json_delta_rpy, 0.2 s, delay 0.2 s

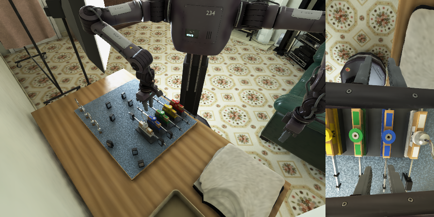R 360 -197 887, 0 1 -100, 91 -42 0, 28. L 427 431 927, 0 0 -100, 85 -53 0, 28. Base. Camera 958 25 1542, -67 -16 -73, -24 97 0

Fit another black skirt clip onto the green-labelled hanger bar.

{"right": {"position": {"x": 32.9, "y": -30.4, "z": -5.7}, "rotation": {"roll": 0.2, "pitch": 0.2, "yaw": 2.8}}}
